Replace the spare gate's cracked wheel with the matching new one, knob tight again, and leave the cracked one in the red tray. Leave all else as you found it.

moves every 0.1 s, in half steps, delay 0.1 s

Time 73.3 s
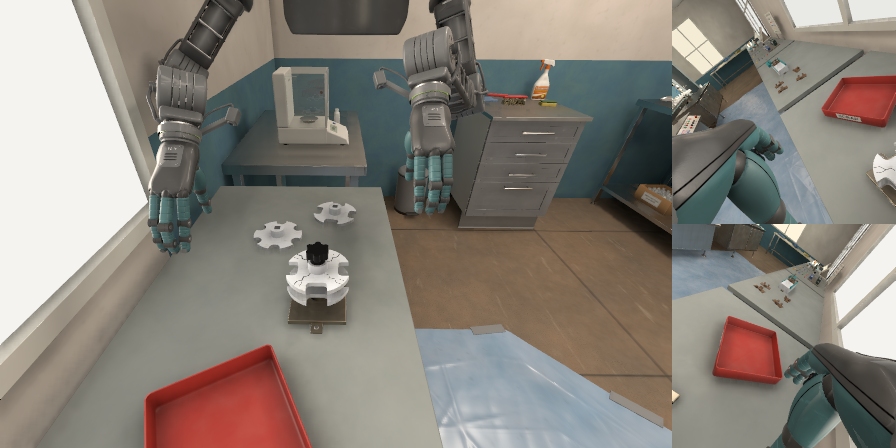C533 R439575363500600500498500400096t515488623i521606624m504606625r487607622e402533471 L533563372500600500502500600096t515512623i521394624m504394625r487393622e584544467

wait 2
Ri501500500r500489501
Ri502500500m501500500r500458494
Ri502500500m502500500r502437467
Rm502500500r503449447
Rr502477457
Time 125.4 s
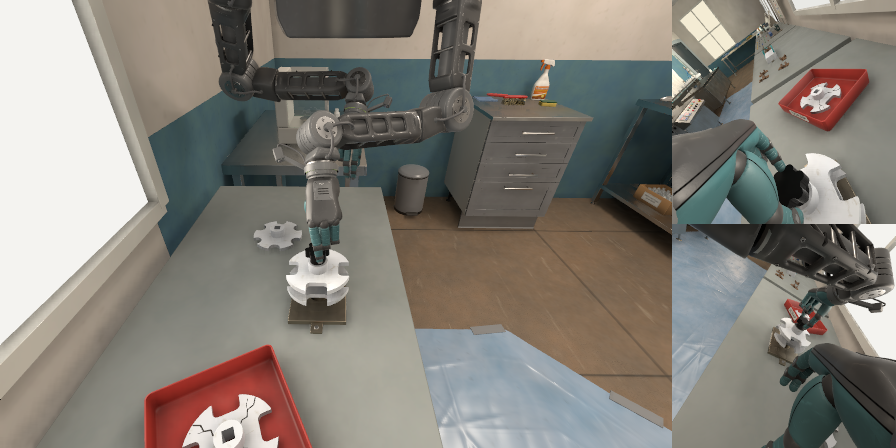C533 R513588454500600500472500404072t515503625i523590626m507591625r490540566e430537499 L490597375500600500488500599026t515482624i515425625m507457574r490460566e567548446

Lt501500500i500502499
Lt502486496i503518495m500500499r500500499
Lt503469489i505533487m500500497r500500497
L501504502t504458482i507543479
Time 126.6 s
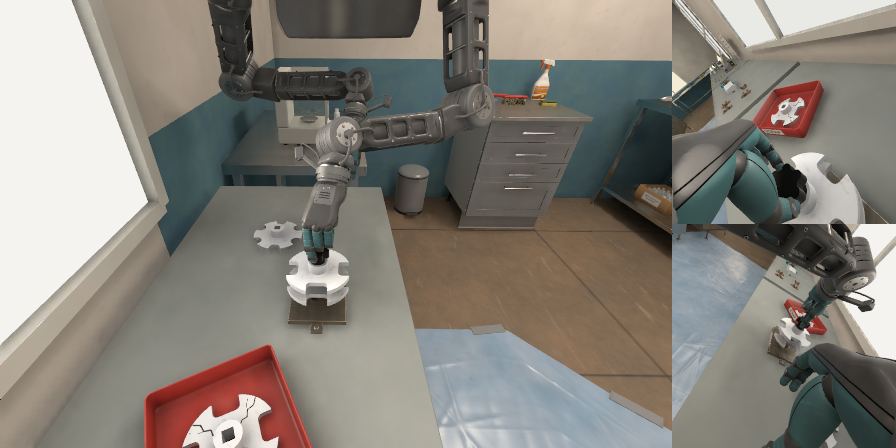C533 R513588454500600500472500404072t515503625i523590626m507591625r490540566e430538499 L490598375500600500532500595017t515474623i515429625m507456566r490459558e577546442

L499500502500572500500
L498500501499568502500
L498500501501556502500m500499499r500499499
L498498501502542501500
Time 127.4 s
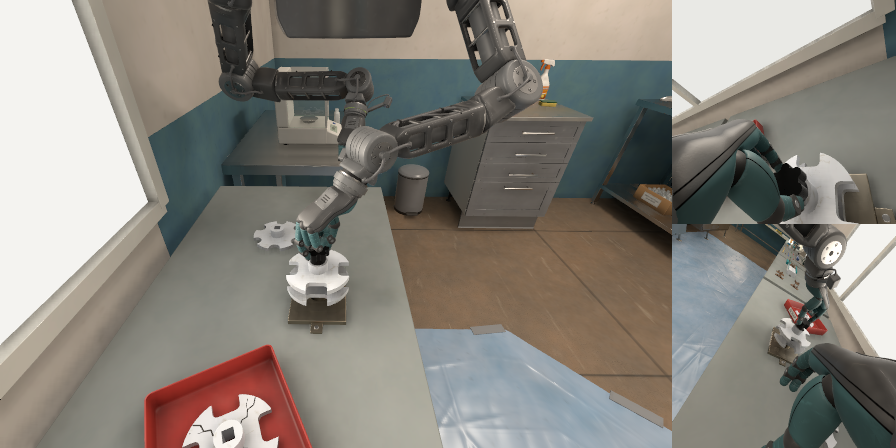C533 R513588454500600500472500404072t515503625i523590626m507591625r490540566e430538499 L491598375500600500587500549017t520474624i514429625m507455563r490457556e591533427

L494498505500514500500
L494498505499514502500t497459481i509546478e502486486
L494498505499514502500
L494498505500514500500
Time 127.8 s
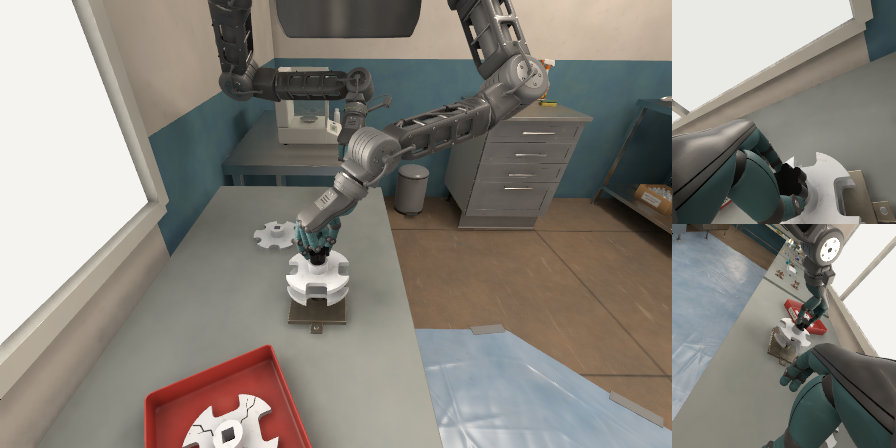C533 R513588454500600500472500404072t515503625i523590626m507591625r490540566e430537499 L491598375500600500591500541017t520474624i514429625m507455563r490457556e591531424

L494498505502512501500
L494498505501512502500t495459481i509547477
L498500501500498500500
hold
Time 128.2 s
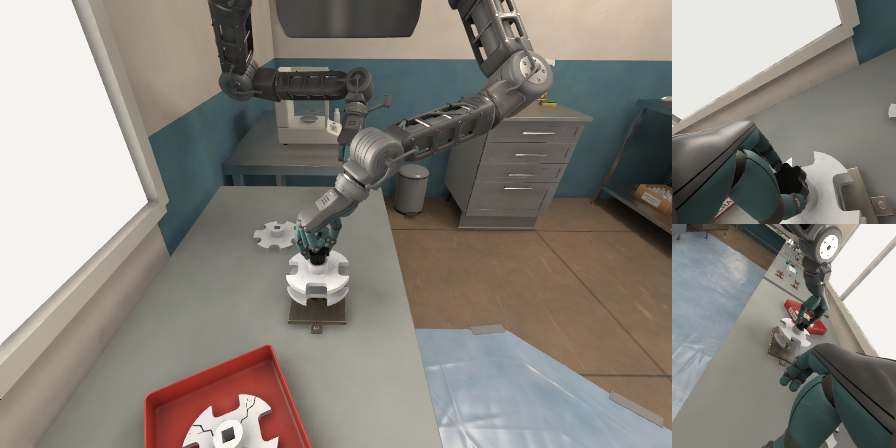C533 R513588453500600500472500404072t515503625i523590626m507591625r490540566e430537499 L491598374500600500594500535017t522473624i514429625m507455563r490457556e591529422

L498500501t493460480i509548476
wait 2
L498496501t494470489i506536487
L498492501t498491498i502511498
L498478501500500500500t500501500i500499500
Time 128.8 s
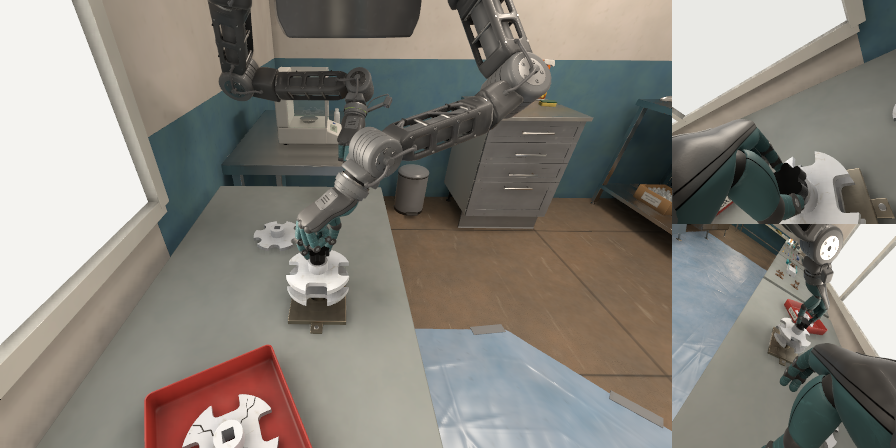C533 R513588454500600500472500404072t515503625i523590626m507591625r490540566e430537499 L491598375501600500592500538017t521473624i514428625m507455563r490457556e591530423

L499460502500494500500t500503500i500497500
L504436507499490502500t499506500i500496500m500500501
L516428515500488500500t497520500i500483500m500501505r500502505
L533430530500490500500t496526500i500476500m500500506r500503506
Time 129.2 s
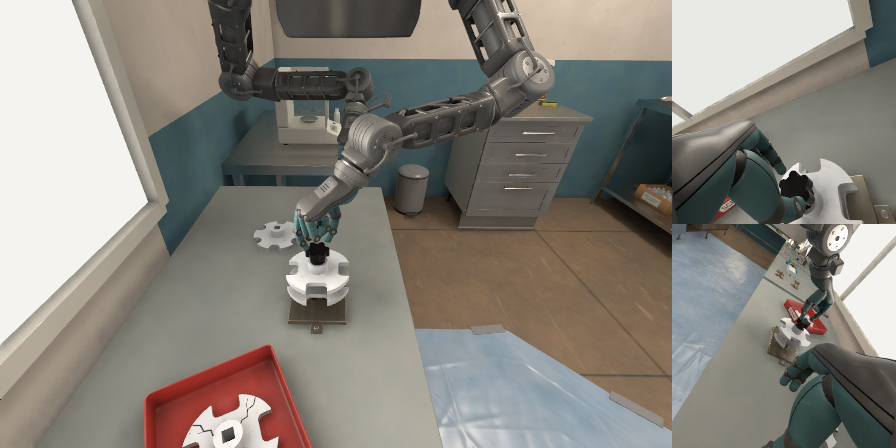C533 R513588454500600500472500404072t515503625i523590626m507591625r490540566e430537499 L491591375500600500591500542022t521477624i514425625m507455563r490457556e594529423

L545436544t496521500i501484499m500500506r500502508
L551444552t497511500i501494499m500500505
L550452550m500501504r500500504
L540462541m500501504
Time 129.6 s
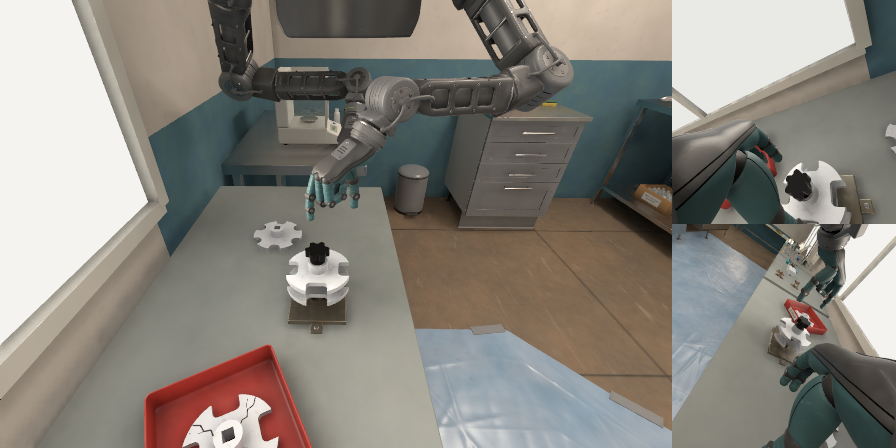C533 R513588454500600500472500404072t515503625i523590626m507591625r490540566e430537499 L499577384500600499589500546057t516502624i515405625m507455570r490460564e605527427

L530472527
L514486515
hold
hold
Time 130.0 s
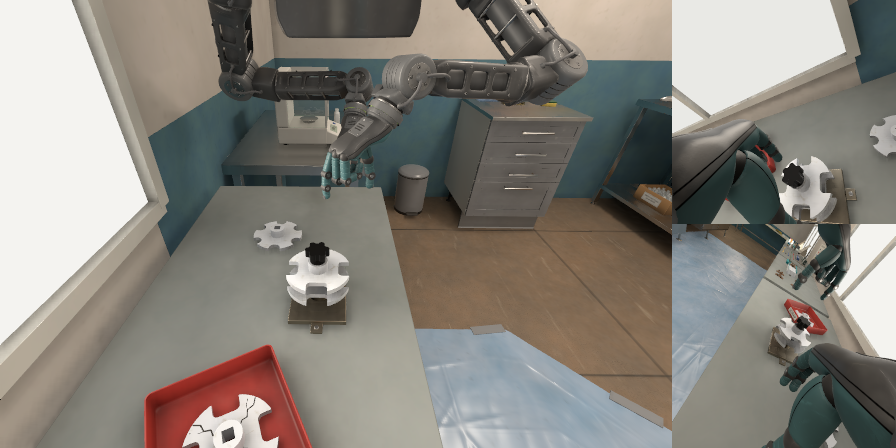C533 R513588454500600500472500404072t515503625i523590626m507591625r490540566e430537499 L506571390500600499589500546058t515503624i515405625m507456574r490460566e613524431

hold
hold
hold
hold
